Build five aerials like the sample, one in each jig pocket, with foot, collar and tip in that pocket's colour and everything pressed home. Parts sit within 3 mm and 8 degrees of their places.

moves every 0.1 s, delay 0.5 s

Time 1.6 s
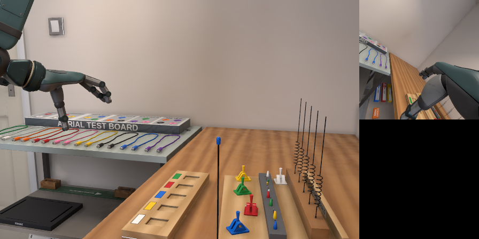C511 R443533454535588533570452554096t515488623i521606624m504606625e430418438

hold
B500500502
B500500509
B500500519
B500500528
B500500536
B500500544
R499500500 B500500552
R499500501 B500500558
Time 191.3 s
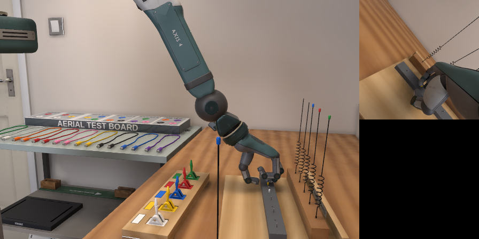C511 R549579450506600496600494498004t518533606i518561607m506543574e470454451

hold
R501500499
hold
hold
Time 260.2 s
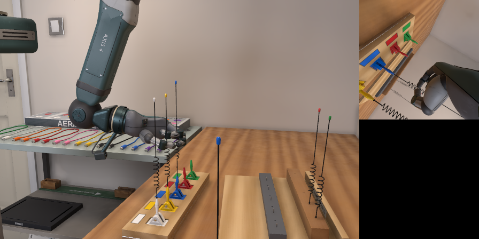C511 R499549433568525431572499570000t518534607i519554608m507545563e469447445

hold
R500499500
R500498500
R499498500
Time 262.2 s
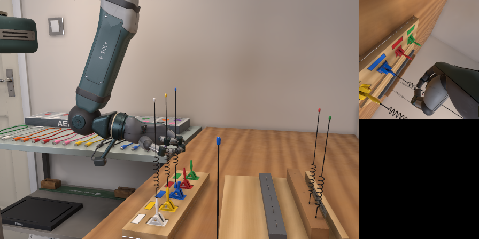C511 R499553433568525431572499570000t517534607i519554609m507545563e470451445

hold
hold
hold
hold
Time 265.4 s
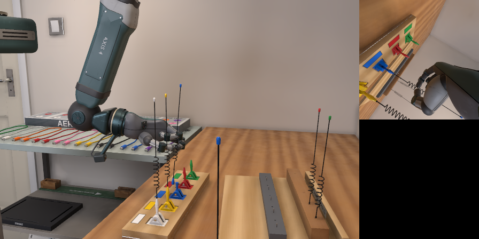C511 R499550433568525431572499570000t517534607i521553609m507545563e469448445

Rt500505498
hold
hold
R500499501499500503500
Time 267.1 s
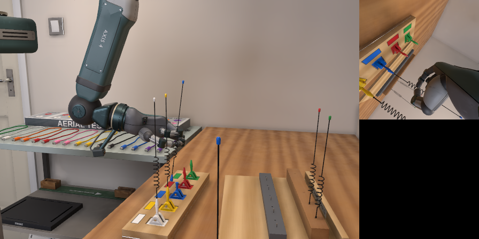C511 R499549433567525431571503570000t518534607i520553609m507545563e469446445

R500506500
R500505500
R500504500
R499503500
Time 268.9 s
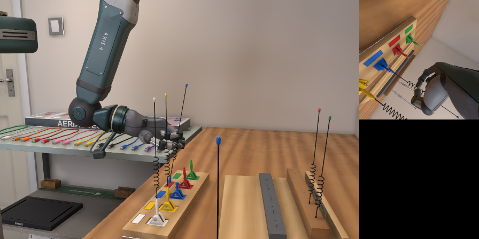C511 R499549433568525431571503570000t518534607i519554608m507545563e469446445

hold
hold
hold
Ri500493496
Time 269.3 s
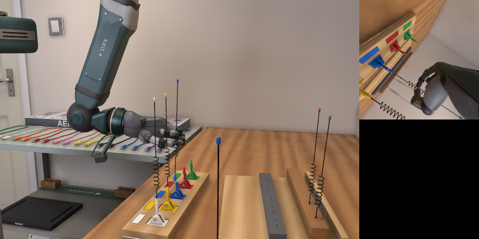C511 R499548433569518430571498570000t518534607i520554608m507545563e470450445

hold
hold
R500500500499500498500
R500500501498500496500
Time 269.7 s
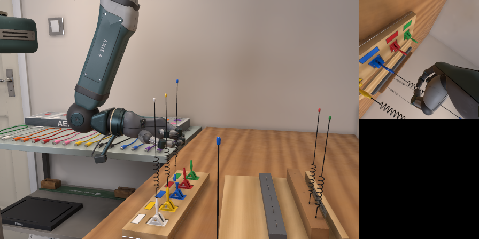C511 R499548433569518430571498570000t518534607i520553608m507545563e470450445

R500500501498500497500
hold
hold
hold
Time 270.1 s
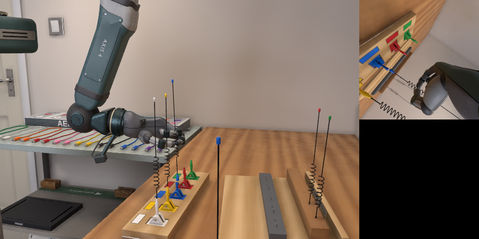C511 R499548433570517430571497570000t518534607i520553609m507545563e470451445

hold
hold
hold
hold
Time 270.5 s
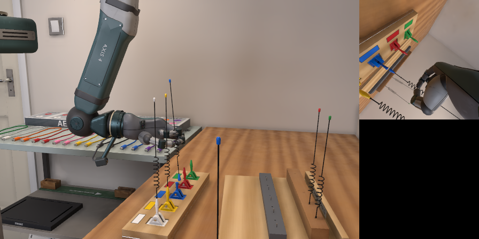C511 R499548433570514430571497571000t518534607i519553609m507545563e470453445

R500500500500500504500
R500499500500500508500
R500499500500500506500
hold
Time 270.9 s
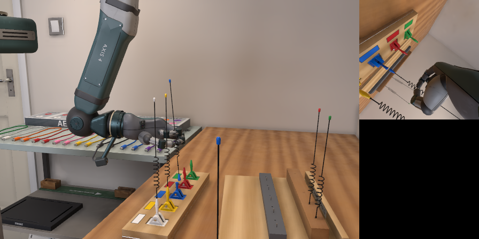C511 R499548433570514430571497571000t518534607i519553609m507545563e470453445

hold
hold
hold
hold
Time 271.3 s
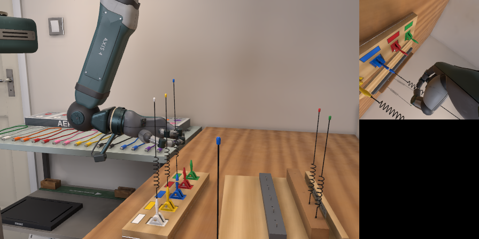C511 R499548433569519430571502571000t518534607i519553609m507545563e470448445

hold
hold
R500501500t500506497i501493495
R500502500t501509496i502490493
R500502500t501510495
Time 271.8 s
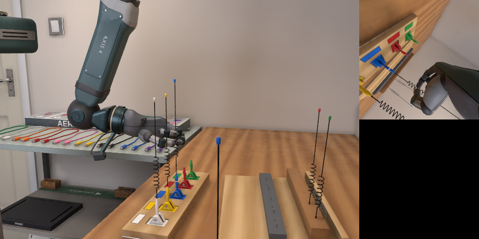C511 R499548433569519430571502571000t518534607i519553609m507545563e470448445

R500502500
R500502500
R500503500
R499504500
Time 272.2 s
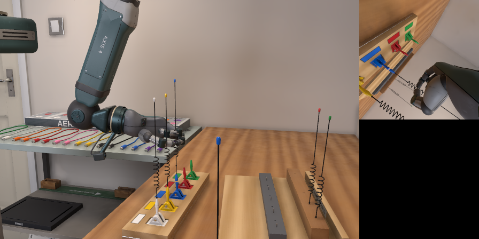C511 R499548433569519430571502571000t518534607i519553609m507545563e470449445

R499505500
R500506500
R500506500
R500504500
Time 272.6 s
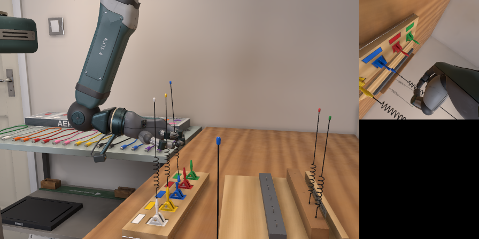C511 R499549433569519430571502571000t518534607i519553608m507545563e470450445

R500503500
hold
hold
hold
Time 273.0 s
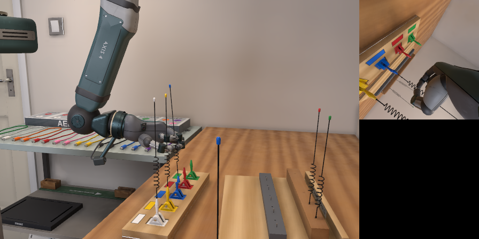C511 R499551433569519430571502571000t518534607i519553608m507545563e470452445

R500499501500500501500
R501498501499500502500
R502497501499499503500
R502496501
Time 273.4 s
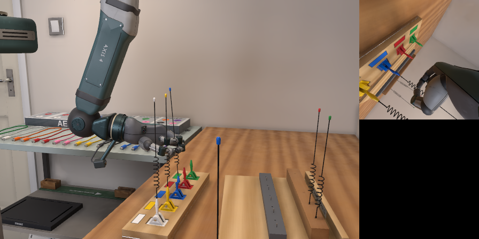C511 R499552433569519430571502571000t518534607i519553608m507545563e470453445

R501497500499500502500
R499500499499500503500
R499500499
R500499499500500502500
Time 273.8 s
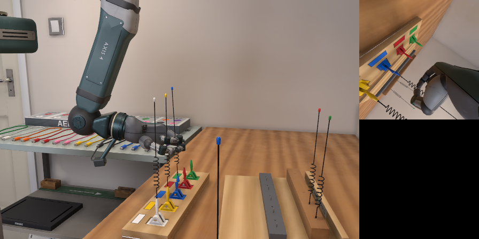C511 R499552434569521431570505571000t518534607i519553608m507545563e470451446

R500500500
hold
hold
hold
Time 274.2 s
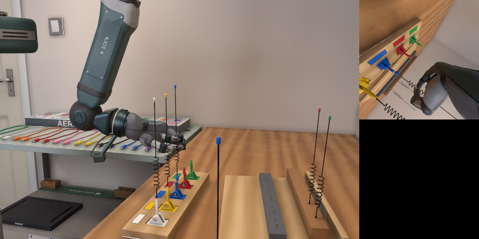C511 R499551433568522430570507571000t518534607i519553608m507545563e470448445

R500501500
R500502500
R500503500
R500503500
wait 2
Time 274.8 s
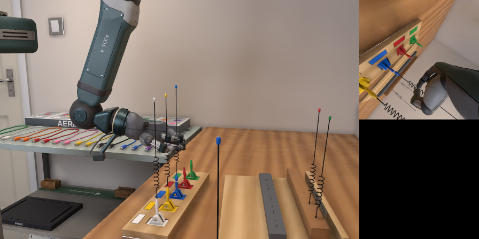C511 R499551433568523431570508571000t518534607i519553608m507545563e470448445

R500502500
R500504500
R499504500t500510495
R500503500
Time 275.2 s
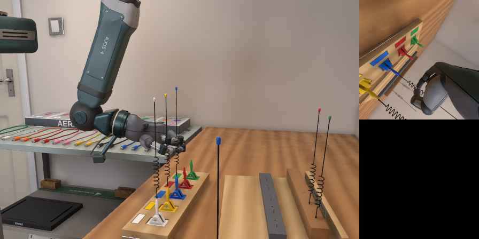C511 R499552433568523430570508571000t518534607i519553608m507545563e470449445

R500502500
hold
hold
hold
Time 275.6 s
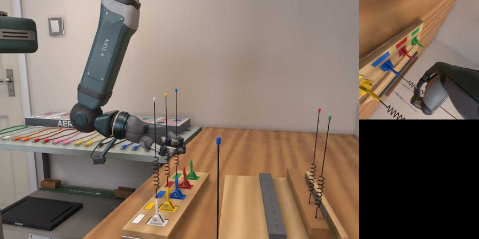C511 R499554433568523430570508571000t518534607i519553608m507545563e470450445

R501501499t501514492i503485489
Rt501518490i504483487
R500503499i504482486
R500505499t502518490
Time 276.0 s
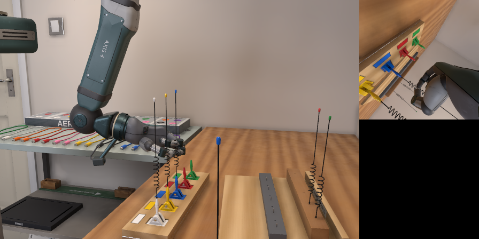C511 R499554433568523430570508571000t518534607i519553608m507545563e470451445

R500506499
R500507500
R500507500
R500508500
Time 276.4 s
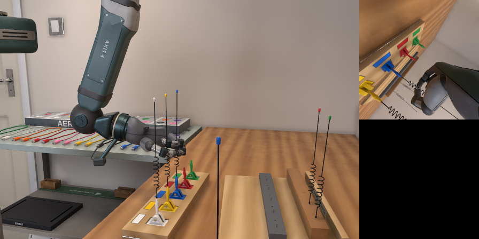C511 R499554433568523430570508571000t516535607i519553609m507545563e470451445

hold
hold
R500502499
R500500499
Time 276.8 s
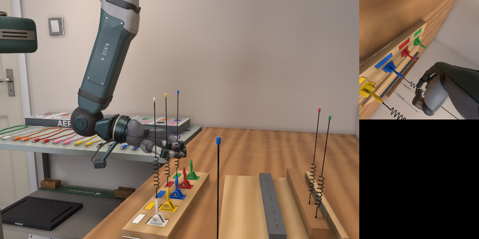C511 R500555433568522430570508571000t514535606i519554609m507545563e470452445

R500500500499500500500
hold
hold
hold
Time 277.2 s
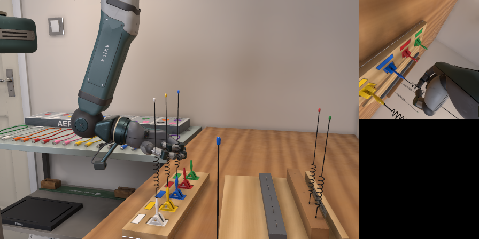C511 R500556433568523430570508571000t514535606i519554609m507545563e470453445

hold
hold
Rt505518491
hold
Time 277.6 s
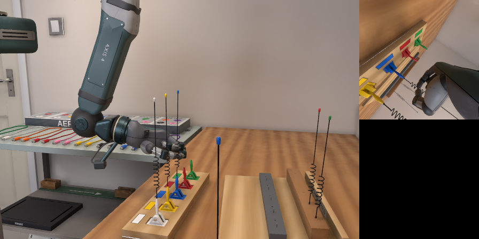C511 R500556433568522430570508571000t515535606i519554609m507545563e470452445

hold
hold
hold
hold
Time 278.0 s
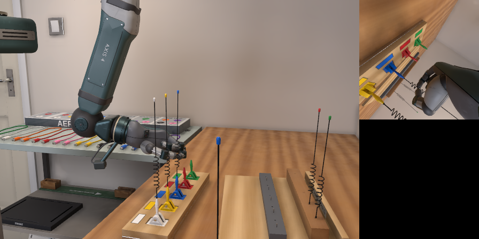C511 R500556433568522430570508571000t515535606i519554609m507545563e470452445

hold
hold
Rt506518490
Rt506517491i504482487
